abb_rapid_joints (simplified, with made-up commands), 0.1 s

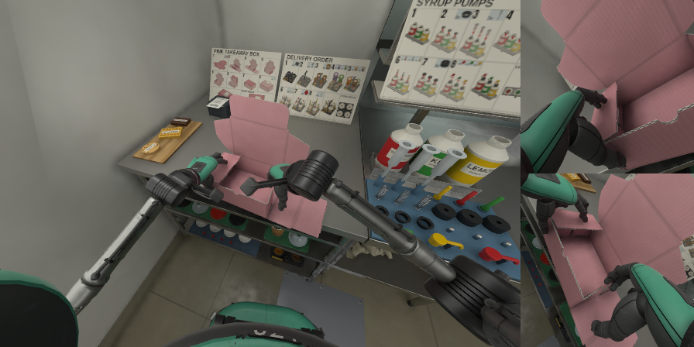R joints 40 26 -53 127 21 -94 46, 404 5 111, 1 1 -100, 95 32 1, 62, tips 15 10 124, 24 90 125, 6 84 126, -10 40 66, -21 39 59. L joints -1 33 -10 127 11 -54 22, 486 210 68, 38 -2 -93, -91 15 -38, 93, tips 14 1 125, 24 -108 123, 6 -107 123, -10 -42 59, -21 -40 53. Torso joints 273. Base. Head 7 42. Camera 116 17 508, 68 9 -73, 12 -99 -1
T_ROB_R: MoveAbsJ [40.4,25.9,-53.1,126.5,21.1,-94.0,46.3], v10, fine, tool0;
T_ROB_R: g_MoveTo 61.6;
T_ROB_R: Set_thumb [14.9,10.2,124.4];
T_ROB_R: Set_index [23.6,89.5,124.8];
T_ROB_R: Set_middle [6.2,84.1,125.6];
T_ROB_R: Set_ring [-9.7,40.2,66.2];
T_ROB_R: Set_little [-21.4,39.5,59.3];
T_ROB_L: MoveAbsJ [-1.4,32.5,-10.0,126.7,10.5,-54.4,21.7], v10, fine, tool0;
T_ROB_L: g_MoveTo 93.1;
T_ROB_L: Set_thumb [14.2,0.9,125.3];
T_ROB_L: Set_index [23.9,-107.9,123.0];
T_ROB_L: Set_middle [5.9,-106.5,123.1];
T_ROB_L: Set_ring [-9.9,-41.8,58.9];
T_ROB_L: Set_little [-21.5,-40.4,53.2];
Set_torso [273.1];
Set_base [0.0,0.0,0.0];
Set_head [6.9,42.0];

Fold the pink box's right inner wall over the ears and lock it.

T_ROB_R: MoveAbsJ [35.6,36.2,-48.0,131.6,26.8,-82.3,39.5], v500, fine, tool0;
T_ROB_R: g_MoveTo 60.2;
T_ROB_R: Set_thumb [15.0,9.5,124.3];
T_ROB_R: Set_index [23.6,84.5,125.8];
T_ROB_R: Set_middle [6.1,84.6,125.6];
T_ROB_R: Set_ring [-10.4,40.2,66.4];
T_ROB_R: Set_little [-21.2,39.4,58.9];
T_ROB_L: MoveAbsJ [0.2,32.6,-11.3,124.4,12.2,-56.8,21.1], v150, fine, tool0;
T_ROB_L: g_MoveTo 78.0;
T_ROB_L: Set_thumb [14.6,-2.4,125.8];
T_ROB_L: Set_index [23.5,-96.5,126.9];
T_ROB_L: Set_middle [6.1,-94.5,125.6];
T_ROB_L: Set_ring [-9.9,-41.8,59.0];
T_ROB_L: Set_little [-21.2,-40.4,53.2];
